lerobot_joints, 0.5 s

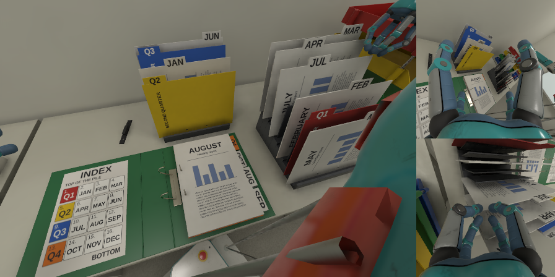R joints -13 74 11 51 101 -96 -66, 195 -710 1013, 5 45 -89, 94 29 20, 19, tips 0 -16 123, 16 0 123, 0 16 123, -16 0 123. L joints 23 43 -41 102 -63 30 -72, 450 90 1075, 31 -93 -18, 6 -17 98, 126, tips 0 73 123, 73 0 123, 0 -73 123, -73 0 123. Torso joints 627. Base. Head -40 52. Camera 133 -48 1214, 47 -40 -79, -64 -77 0
{"right_j1.pos": -13.5, "right_j2.pos": 74.3, "right_j3.pos": 11.1, "right_j4.pos": 51.0, "right_j5.pos": 100.6, "right_j6.pos": -96.0, "right_j7.pos": -65.6, "right_grip.pos": 15, "right_thumb_x.pos": 0.0, "right_thumb_y.pos": -15.7, "right_thumb_z.pos": 122.7, "right_index_x.pos": 16.1, "right_index_y.pos": 0.0, "right_index_z.pos": 123.2, "right_middle_x.pos": 0.0, "right_middle_y.pos": 16.2, "right_middle_z.pos": 122.9, "right_ring_x.pos": -16.0, "right_ring_y.pos": 0.0, "right_ring_z.pos": 122.9, "left_j1.pos": 23.0, "left_j2.pos": 43.2, "left_j3.pos": -40.7, "left_j4.pos": 101.5, "left_j5.pos": -63.1, "left_j6.pos": 29.7, "left_j7.pos": -71.9, "left_grip.pos": 100, "left_thumb_x.pos": 0.0, "left_thumb_y.pos": 72.7, "left_thumb_z.pos": 123.1, "left_index_x.pos": 72.8, "left_index_y.pos": 0.0, "left_index_z.pos": 123.1, "left_middle_x.pos": 0.0, "left_middle_y.pos": -72.8, "left_middle_z.pos": 123.1, "left_ring_x.pos": -72.8, "left_ring_y.pos": 0.0, "left_ring_z.pos": 123.1, "t1.pos": 626.6, "forward.pos": 0.0, "left.pos": 0.0, "turn_left.pos": 0.0, "pan.pos": -40.0, "tilt.pos": 51.9}

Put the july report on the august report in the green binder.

{"right_j1.pos": -14.5, "right_j2.pos": 71.5, "right_j3.pos": 10.8, "right_j4.pos": 52.8, "right_j5.pos": 99.3, "right_j6.pos": -92.6, "right_j7.pos": -65.1, "right_grip.pos": 15, "right_thumb_x.pos": 0.0, "right_thumb_y.pos": -15.8, "right_thumb_z.pos": 122.7, "right_index_x.pos": 16.2, "right_index_y.pos": 0.0, "right_index_z.pos": 123.2, "right_middle_x.pos": 0.0, "right_middle_y.pos": 16.3, "right_middle_z.pos": 122.9, "right_ring_x.pos": -16.3, "right_ring_y.pos": 0.0, "right_ring_z.pos": 123.0, "left_j1.pos": 23.0, "left_j2.pos": 43.2, "left_j3.pos": -40.7, "left_j4.pos": 101.5, "left_j5.pos": -63.1, "left_j6.pos": 29.7, "left_j7.pos": -71.9, "left_grip.pos": 100, "left_thumb_x.pos": 0.0, "left_thumb_y.pos": 72.7, "left_thumb_z.pos": 123.1, "left_index_x.pos": 72.8, "left_index_y.pos": 0.0, "left_index_z.pos": 123.1, "left_middle_x.pos": 0.0, "left_middle_y.pos": -72.8, "left_middle_z.pos": 123.1, "left_ring_x.pos": -72.8, "left_ring_y.pos": 0.0, "left_ring_z.pos": 123.1, "t1.pos": 626.6, "forward.pos": 0.0, "left.pos": 0.0, "turn_left.pos": 0.0, "pan.pos": -40.0, "tilt.pos": 51.9}
